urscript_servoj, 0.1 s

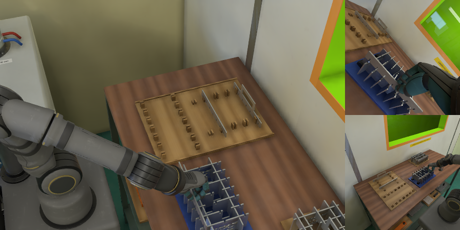R joints -5 -22 -43 137 24 31 -60, 356 -150 105, 7 1 -100, 100 6 7, 0, tips 13 34 104, 18 46 105, 4 45 105. Torso joints 492. Base. Camera 116 -702 1015, 22 65 -72, 95 -32 0
servoj([-0.0878, -0.3892, -0.7486, 2.3826, 0.4166, 0.5418, -1.0545])
rq_move(255)
set_thumb([0.013, 0.034, 0.104])
set_index([0.018, 0.046, 0.105])
set_middle([0.004, 0.045, 0.105])
set_torso([0.492])
set_base([0.000, 0.000, 0.0000])

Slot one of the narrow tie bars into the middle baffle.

servoj([-0.1151, -0.3799, -0.7817, 2.3894, 0.4381, 0.5303, -1.0929])
rq_move(254)
set_thumb([0.015, 0.044, 0.100])
set_index([0.017, 0.039, 0.103])
set_middle([0.003, 0.042, 0.104])
